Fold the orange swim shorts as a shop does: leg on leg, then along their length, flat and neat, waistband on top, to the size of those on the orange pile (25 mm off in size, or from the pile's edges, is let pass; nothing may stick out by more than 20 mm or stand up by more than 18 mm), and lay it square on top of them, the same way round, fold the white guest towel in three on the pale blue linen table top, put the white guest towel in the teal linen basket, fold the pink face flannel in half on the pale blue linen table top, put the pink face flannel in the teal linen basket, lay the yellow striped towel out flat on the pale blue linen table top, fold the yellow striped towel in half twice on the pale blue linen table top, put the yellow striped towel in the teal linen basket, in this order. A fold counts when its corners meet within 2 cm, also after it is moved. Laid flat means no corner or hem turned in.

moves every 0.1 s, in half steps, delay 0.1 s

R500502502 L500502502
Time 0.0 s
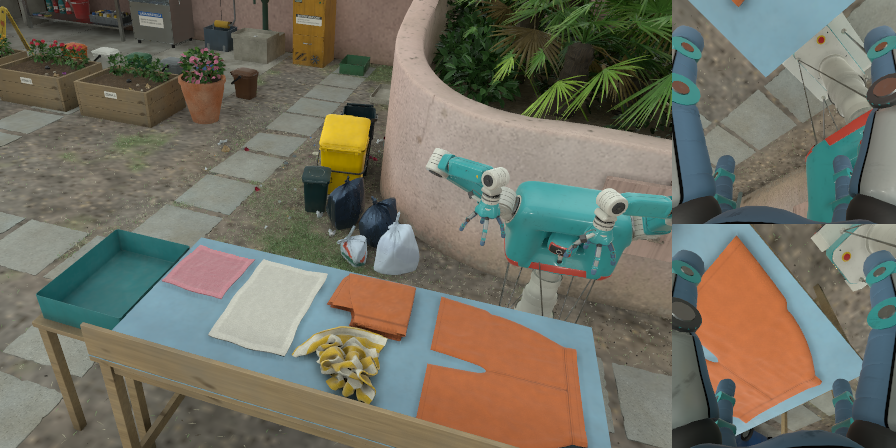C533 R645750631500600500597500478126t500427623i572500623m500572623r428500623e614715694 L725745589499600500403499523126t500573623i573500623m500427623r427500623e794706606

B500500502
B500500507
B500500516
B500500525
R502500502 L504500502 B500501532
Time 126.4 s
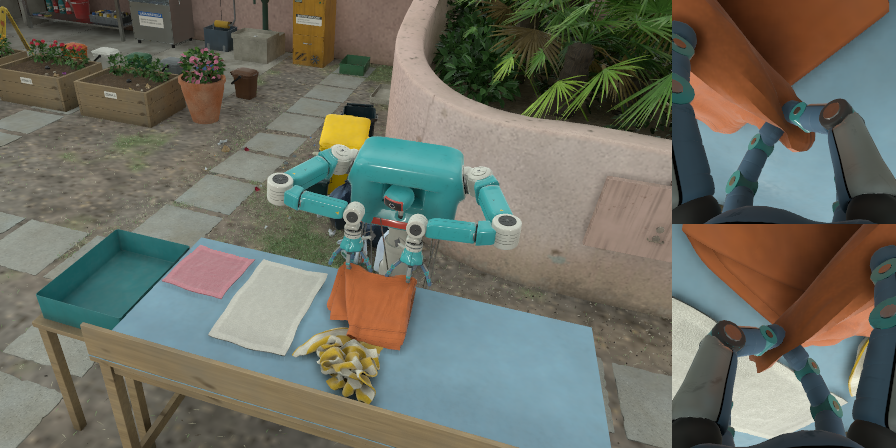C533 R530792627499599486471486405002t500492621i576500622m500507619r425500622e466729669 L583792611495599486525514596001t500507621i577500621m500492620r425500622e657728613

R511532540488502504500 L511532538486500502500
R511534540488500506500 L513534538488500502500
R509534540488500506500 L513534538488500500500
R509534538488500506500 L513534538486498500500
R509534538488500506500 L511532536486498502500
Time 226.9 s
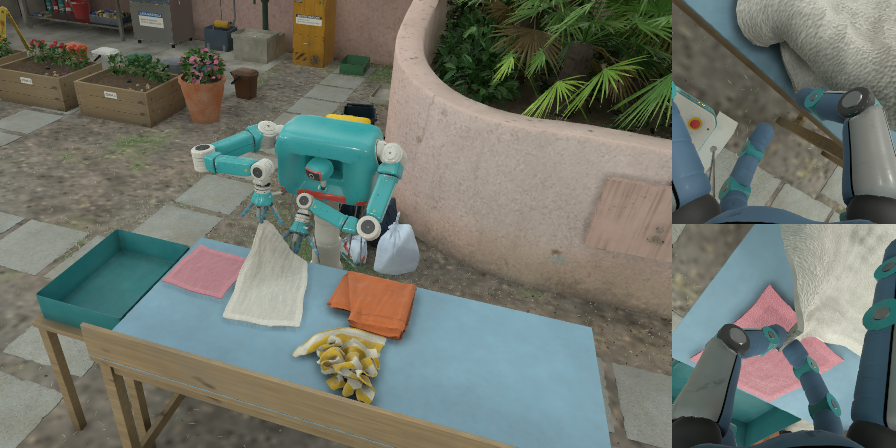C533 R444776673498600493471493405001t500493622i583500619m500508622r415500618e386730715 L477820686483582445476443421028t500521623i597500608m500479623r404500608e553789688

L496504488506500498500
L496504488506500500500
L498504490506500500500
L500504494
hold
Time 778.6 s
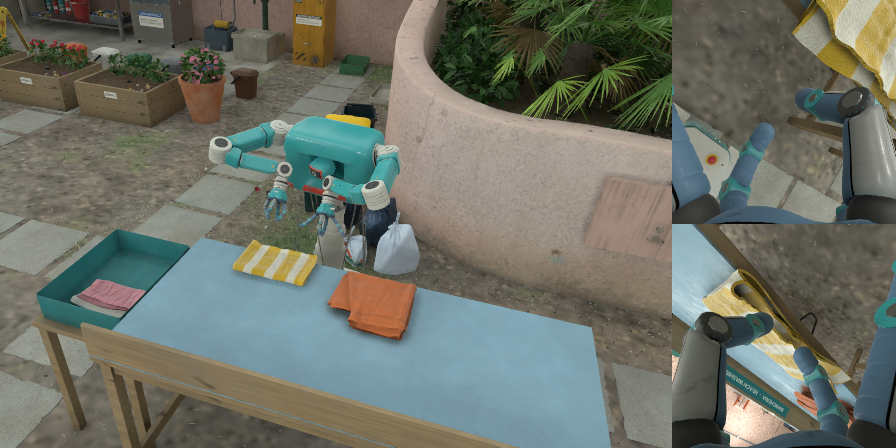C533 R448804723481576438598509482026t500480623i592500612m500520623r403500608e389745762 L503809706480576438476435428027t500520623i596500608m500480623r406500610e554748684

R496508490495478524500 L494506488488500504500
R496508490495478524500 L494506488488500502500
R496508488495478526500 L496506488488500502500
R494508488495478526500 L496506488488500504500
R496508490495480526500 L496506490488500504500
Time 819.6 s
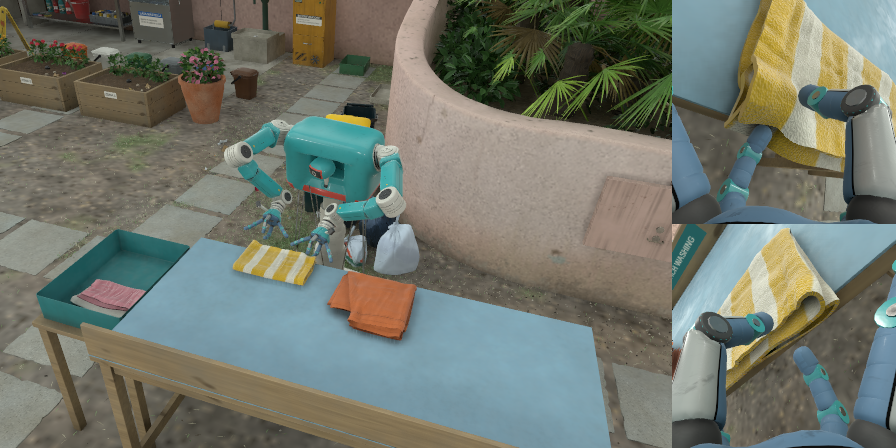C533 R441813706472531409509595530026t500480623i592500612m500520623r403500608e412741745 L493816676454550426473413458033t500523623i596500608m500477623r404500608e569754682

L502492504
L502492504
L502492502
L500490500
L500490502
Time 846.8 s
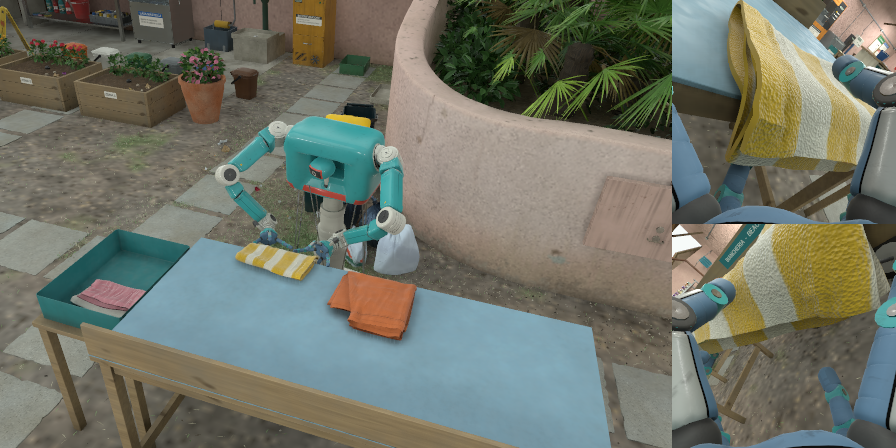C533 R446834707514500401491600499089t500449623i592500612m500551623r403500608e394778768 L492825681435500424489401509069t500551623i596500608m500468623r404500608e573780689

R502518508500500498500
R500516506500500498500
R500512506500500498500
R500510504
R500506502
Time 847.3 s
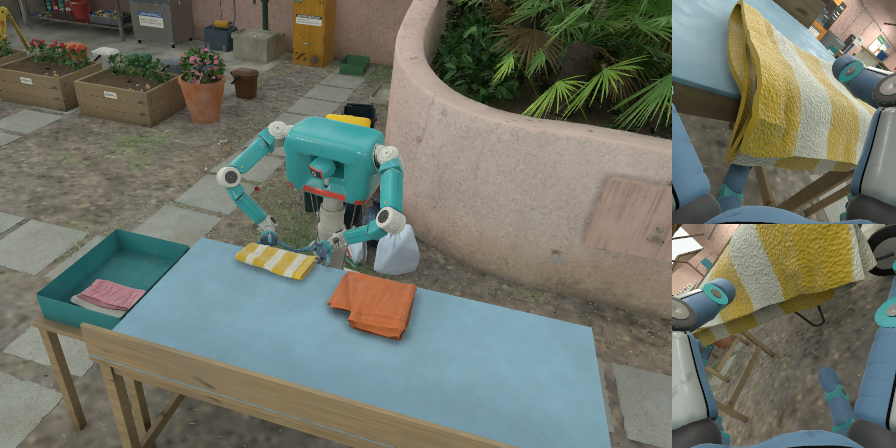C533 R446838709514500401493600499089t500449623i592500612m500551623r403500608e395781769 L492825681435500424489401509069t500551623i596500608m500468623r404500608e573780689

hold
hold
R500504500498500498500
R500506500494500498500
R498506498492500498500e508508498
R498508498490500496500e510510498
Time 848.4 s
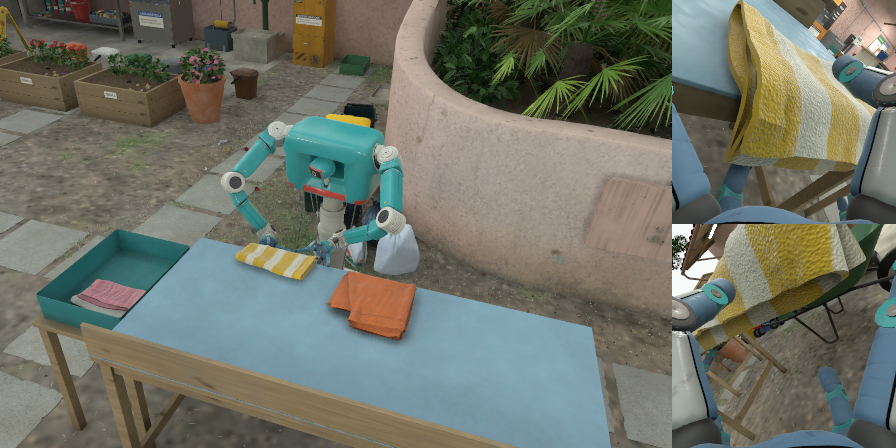C533 R445841707515485402497599484089t500449623i592500612m500551623r403500608e400789770 L492825681435500424489401509069t500551623i596500608m500468623r404500608e573780689

R496510496484500497500
R498512496484500497500
R496512494484500497500
R496512496486500496500
R496512496486500496500
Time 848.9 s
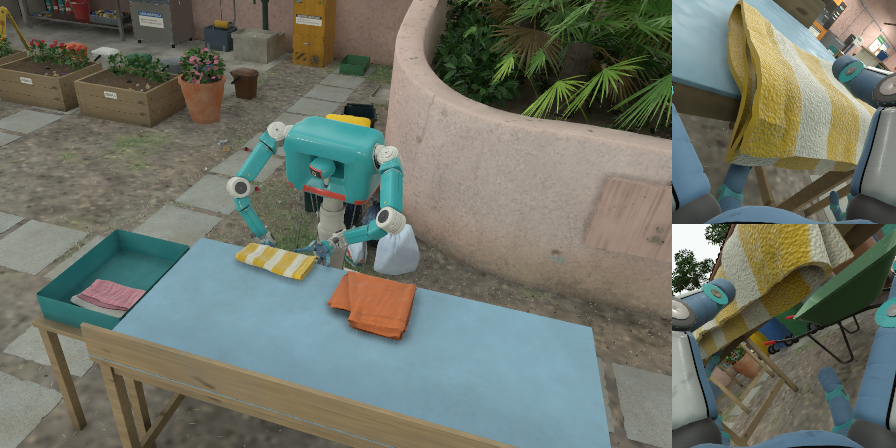C533 R444843706514471406500596470089t500449623i592500612m500551623r403500608e405796772 L492825681435500424489401509069t500551623i596500608m500468623r404500608e573780689

R498512496484500495500
R496512494484500495500
R496512494486500496500e526528513
R496512496486500496500e528528515
R496514496484500497500e538528513
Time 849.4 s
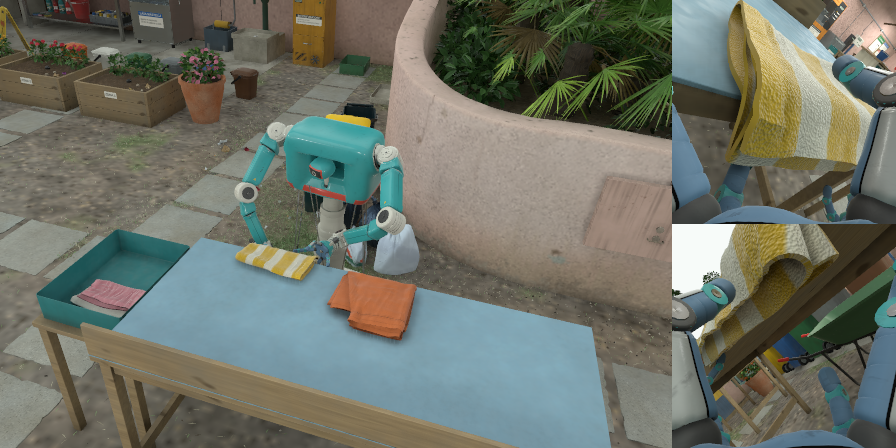C533 R442845705513457411505590457089t500449623i592500612m500551623r403500608e414804774 L492825681435500424489401509069t500551623i596500608m500468623r404500608e573780689

R496512496484500497500
R496512496486500496500
R498510496490500498500
R498508496492502498500
R498508498492502498500
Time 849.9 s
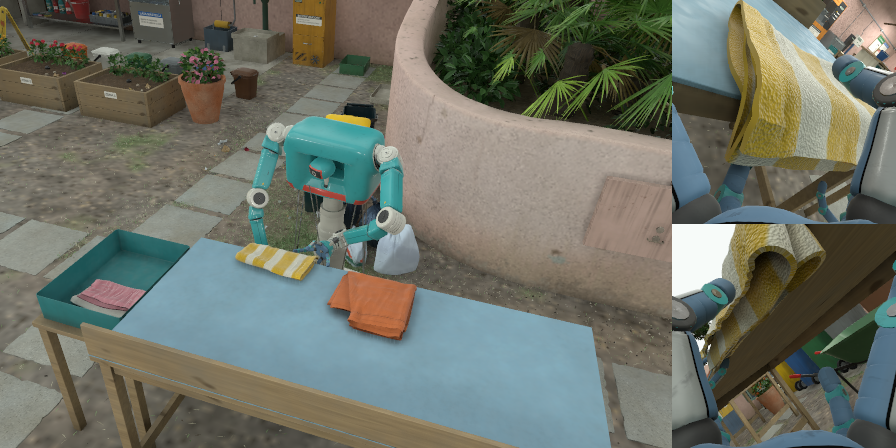C533 R441847704513445417508584446089t500449623i592500612m500551623r403500608e427812778 L492825681435500424489401509069t500551623i596500608m500468623r404500608e573780689

hold
hold
hold
hold
hold
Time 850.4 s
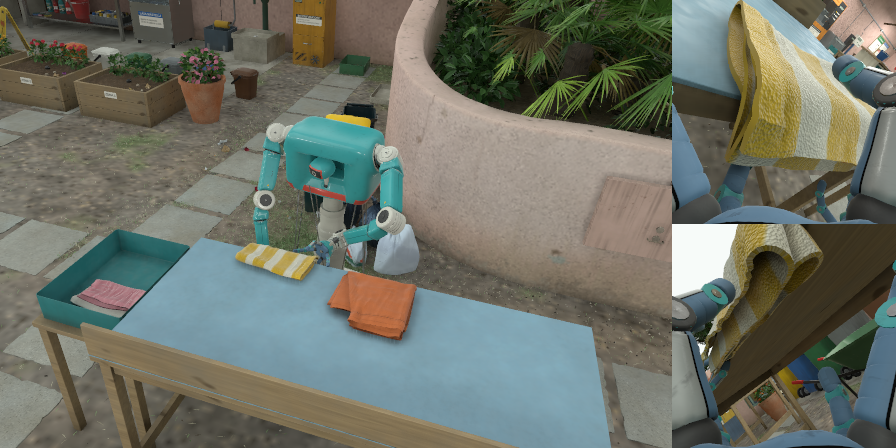C533 R441848704511443419508582443089t500449623i592500612m500551623r403500608e433815779 L492825681435500424490401509069t500551623i596500608m500468623r404500608e573780689

hold
R500502498 Lt500498500m500483500
R500500496498502500500 Lt500500501m500481500
R498498496 Lt500501500
R498496498498504500500 Lt500501500
R498492496496506500500
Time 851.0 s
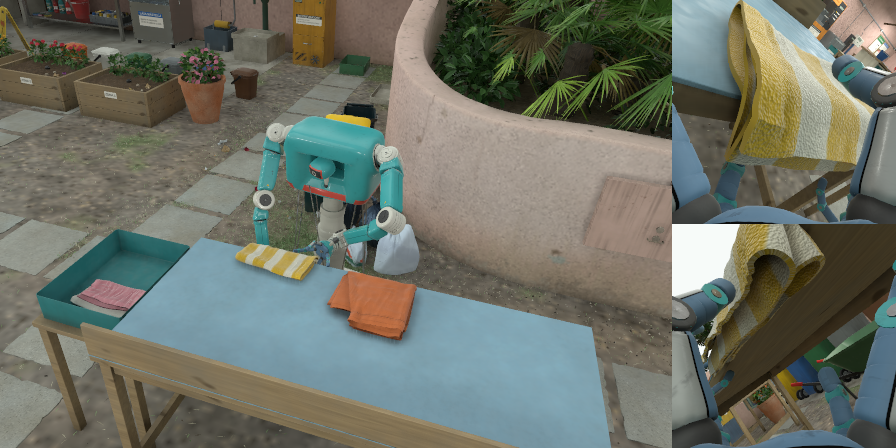C533 R441847703510442419507581442089t500449623i592500612m500551623r403500608e433814778 L492825681435500424490401509086t500551623i596500608m500451623r404500608e573780689

R498492494496506500500
R500492494496506500500
R498490496494506500500
R498490496494506498500
R498490494494506498500
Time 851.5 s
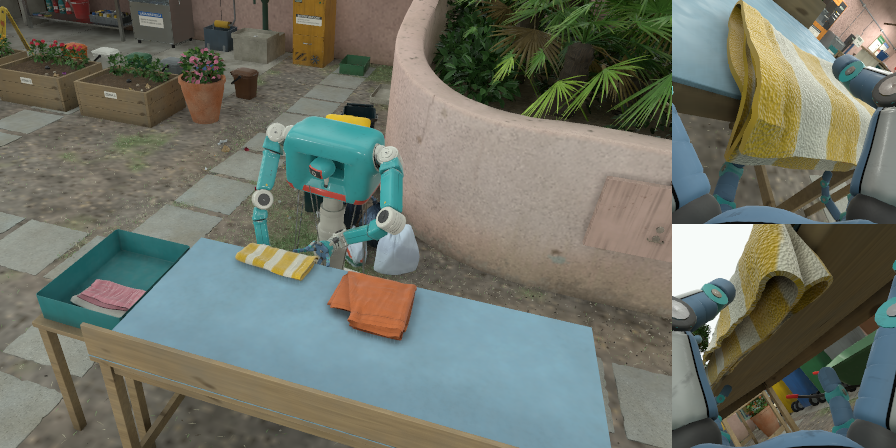C533 R440843702506438422504579438089t500449623i592500612m500551623r403500608e431813777 L492825681435500424489401509088t500551623i596500608m500450623r404500608e573780689

R498490494494506500500
R498492494496508500500
R498492496496508500500
R498492496494508500500
R498492496494506500500
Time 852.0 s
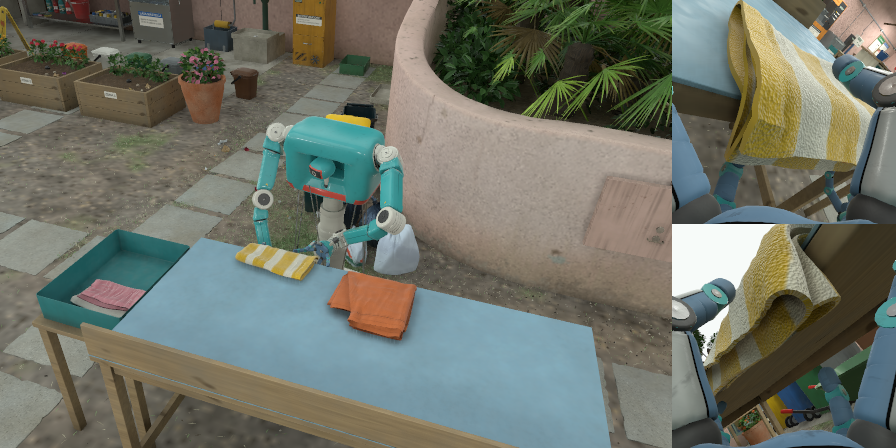C533 R439840701500435424500576435089t500449623i592500612m500551623r403500608e432812776 L492825681435500424489401509088t500551623i596500608m500450623r404500608e573780689

R500492496496506500500
R498492494496506500500
R498492494496506500500
R500494496496504500500
R498494496496504500500 L500500500
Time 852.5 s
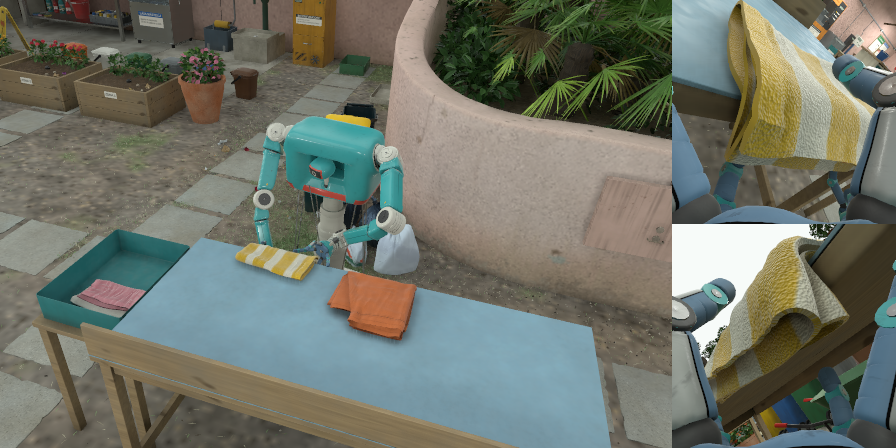C533 R439836699496432427496573432089t500449623i592500612m500551623r403500608e433812774 L492825681435500424490401509088t500551623i596500608m500450623r404500608e573780689

R498494496496504500500 L500500498
R498494496496504500500 L500502498
R500496496496504500500 L500502498
R500496496496504500500 L500502498
R498494496496504500500 L500502498
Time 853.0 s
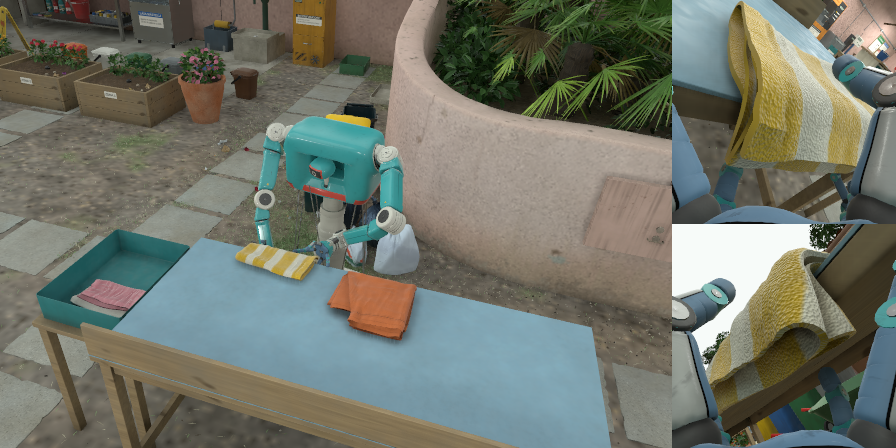C533 R438834699493429430493570429089t500449623i592500612m500551623r403500608e434811773 L492825680435500424490401509088t500551623i596500608m500450623r404500608e573780689

R500494498 L498502498
R500494498 L498500496
R500492500 L500500496
R500492500 L500502496
R500494500 L500502496
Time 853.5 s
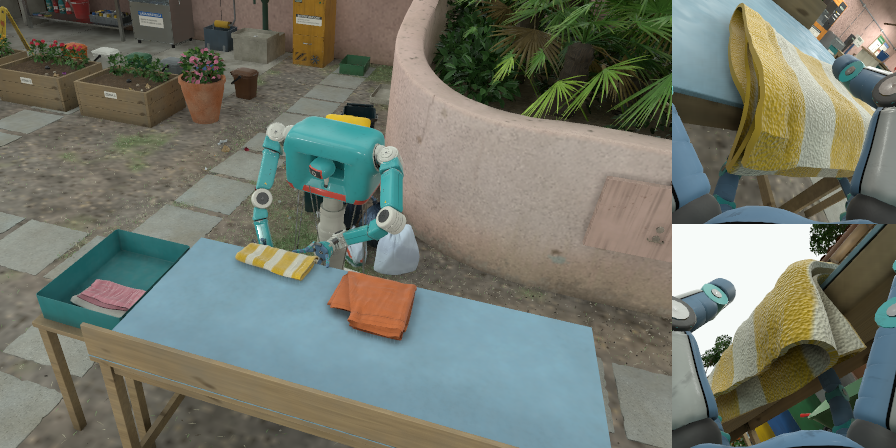C533 R438831698492428431493570429089t500449623i592500612m500551623r403500608e431810772 L492825679435500424489401509088t500551623i596500608m500450623r404500608e573779689

R500494500 L500500496
R500494500 L500500496
R500496500 L500502496
R502498500
R502498500 L500502498
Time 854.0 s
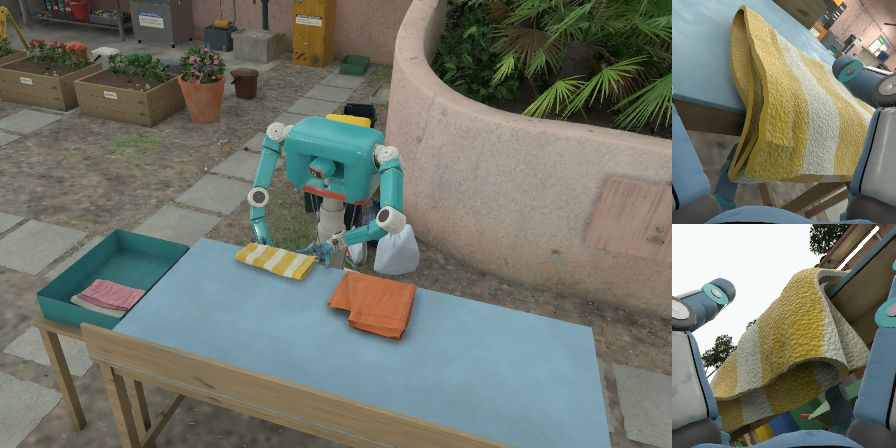C533 R438829698492428431492570429089t500449623i592500612m500551623r403500608e427808771 L491825677435500424489401509088t500551623i596500608m500450623r404500608e573779689

R500498500e488498504
hold
hold
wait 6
Lt500491500m500509500
L498500500t500496500i500500501m500505500
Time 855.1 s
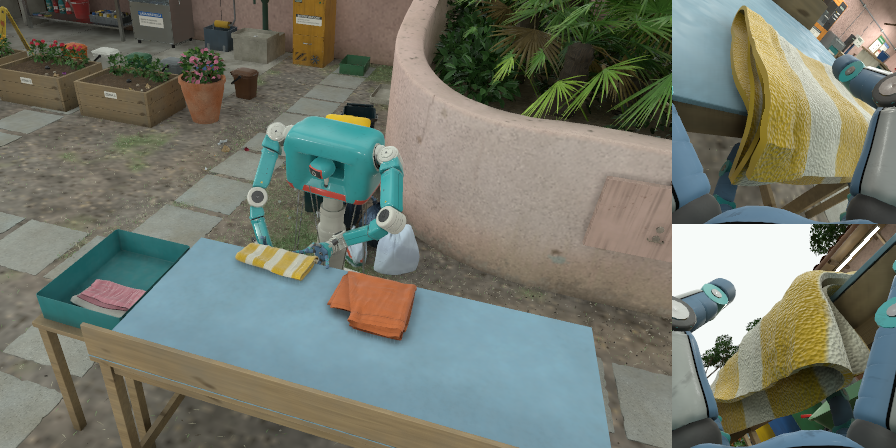C533 R438829698493428431492570429089t500449623i592500612m500551623r403500608e426808772 L491825677435500424489401509088t500551623i596500608m500450623r404500608e573779689

R500500502502500500500 L496500500t500488499i497500502m500517499r503500503
R502500504 L496502502t500496500i499500501m500505500r500500501
R502500504502500500500e478498509 L496502502t500496500m500503500
R502500506502500500500e474498511 Lt500493499m500510498
R500498506504500500500e474494507 L496500502t500499500i503500497m500499500r499500499
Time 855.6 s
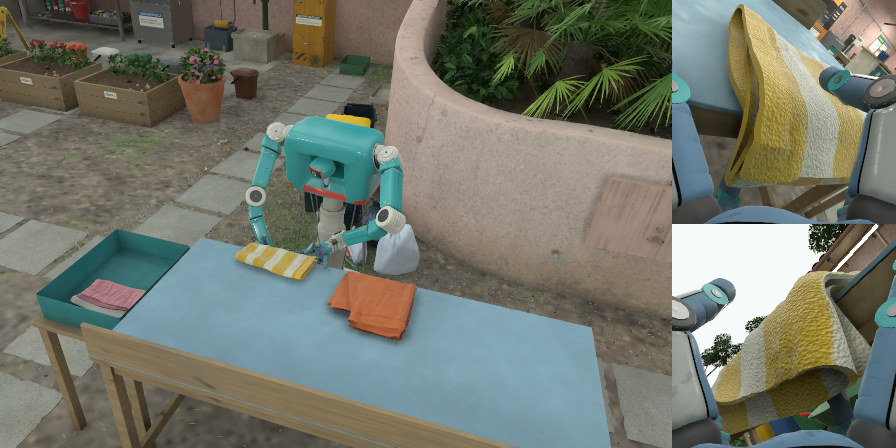C533 R438828699492429430493571430089t500449623i592500612m500551623r403500608e424808773 L491825677435500424489401509066t500541623i593500611m500461623r405500609e572779689

R502496504504498500500 L496500502i503500497r498500498
R500498504506498500500 L496500502m500496501
R500500506508498500500 Lt500501500i502500498
R500500506508498500500 L498502502
R502498506508498500500
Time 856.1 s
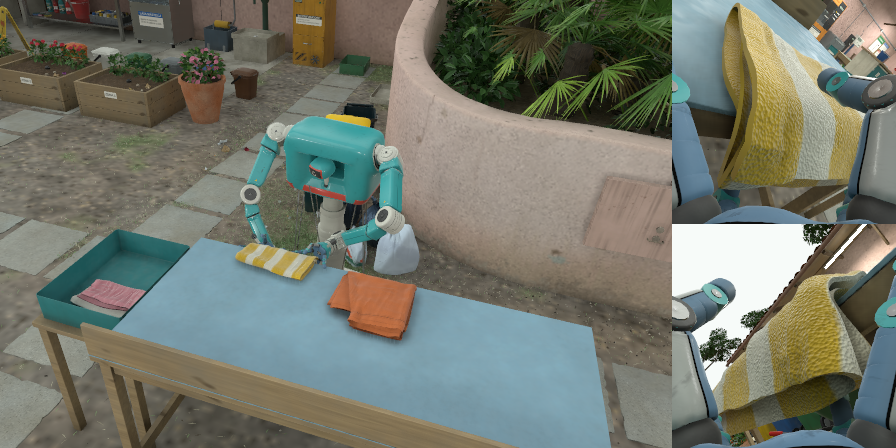C533 R438827700493433426493574433089t500449623i592500612m500551623r403500608e417806774 L490825677435500424490401509066t500540623i594500611m500460623r405500610e572779689

R502498506508498500500 Li502500498m500501500
R502498506508498500500
R500498504508496500500 L500502502
R500498504508498500500 L500502504i502500498
R502498504510498498500 L500500504
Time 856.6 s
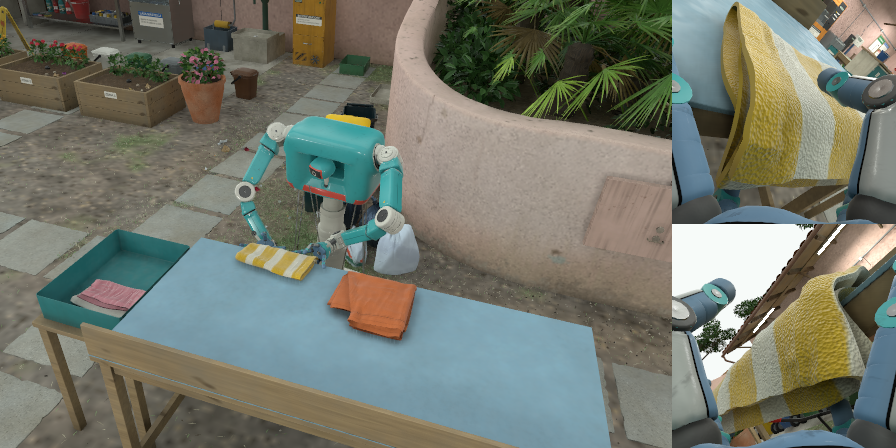C533 R439827701494439421495579439089t500449623i592500612m500551623r403500608e411803775 L489825678435500424489401509066t500539623i592500612m500461623r405500610e571779689

R500498504510498500500 L502500506i502500498
R500498502510496500500 L502500506i505500496
R500498502512496500500 L502500506
R502496504512498500500 L502500506
R500496504510498500500 L502500504
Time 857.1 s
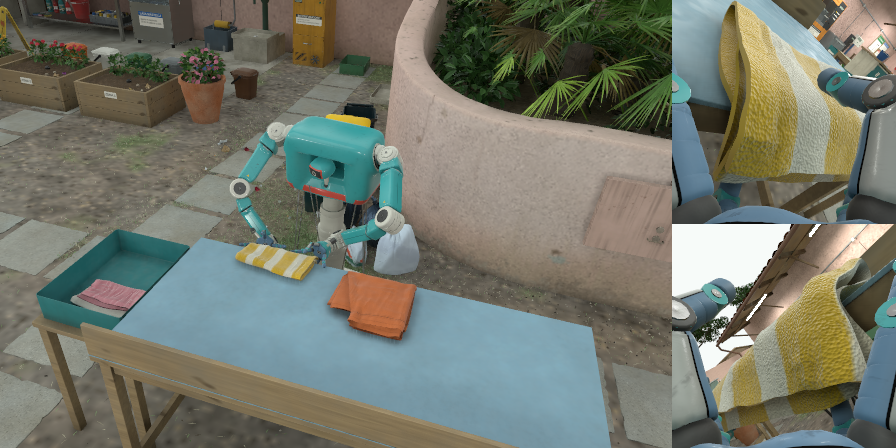C533 R439826701496448415497585448089t500449623i592500612m500551623r403500608e405800776 L490824679435500424489401509065t500539623i594500611m500461623r405500610e571779689

R502494502510496500500 L502500504
R500494502512496500500 L502500504
R500496502512498500500 L500500504502500502500
R502496502510498500500 L500498504
R502496502510496500500 L502498504
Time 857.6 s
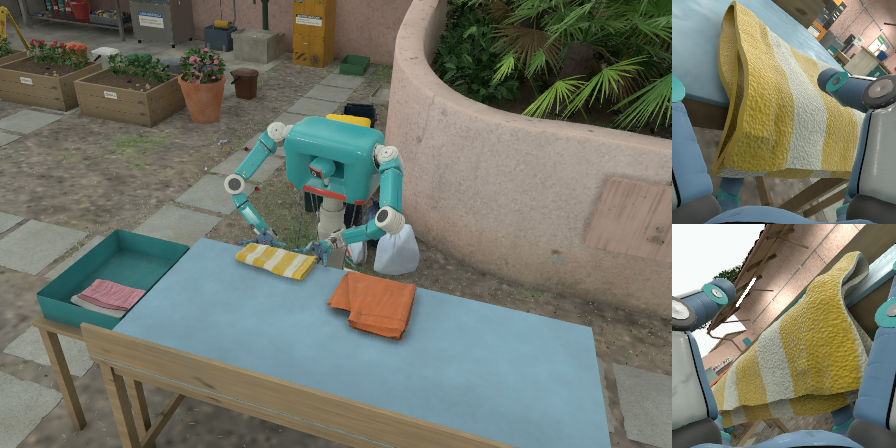C533 R439824702497457410499590457089t500449623i592500612m500551623r403500608e399795777 L490824680435500424490401509065t500539623i596500609m500461623r405500610e572780689

R500494502512496500500 L502498504
R500494502512498500500
R502496502512498500500 L502498504500500502500
R502496500510496500500 L502498504
R500496500510496500500 L502500504502500502500
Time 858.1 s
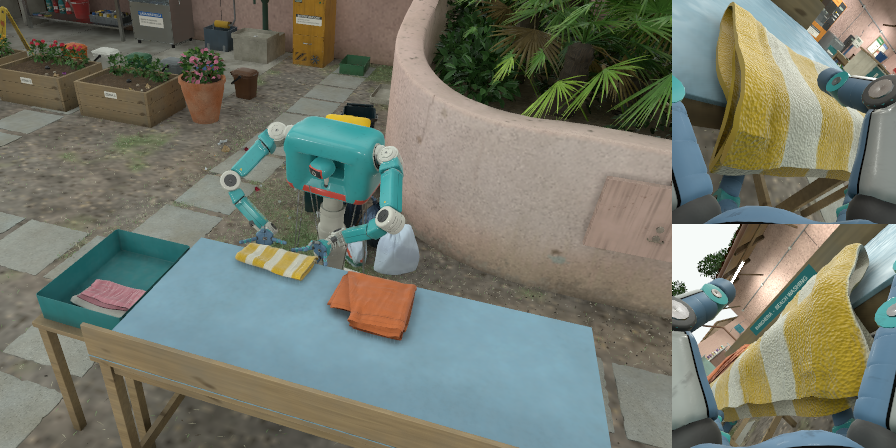C533 R439823702499468405500595468089t500449623i592500612m500551623r403500608e395791778 L490823680435500424491401508065t500540623i596500609m500461623r405500610e572779689

R500496500512498502500 L500500504
R500496502512498502500 L500498504
R502494500510498500500 L502498504502500502500
R502494500510498500500e486474494 L502498504
R502496500512498500500 L502498504
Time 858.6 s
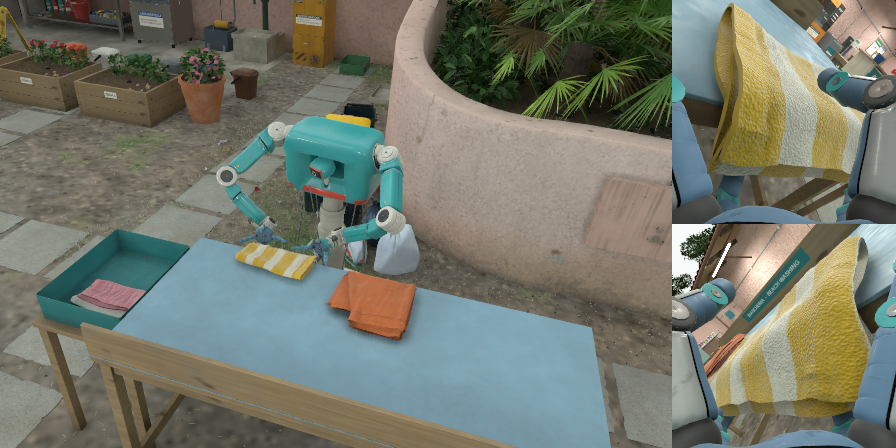C533 R439822702502478403500597478089t500449623i592500612m500551623r403500608e391786779 L490822681435500424492401506065t500540623i596500609m500461623r405500610e573779689

R500496500512496500500 L502498502500500502500
R500494500510496500500 L502498502
R502496500510498502500 L502498502502500502500
R502496500510498502500 L502496502502500502500
R500494500510498500500 L500498502502500502500
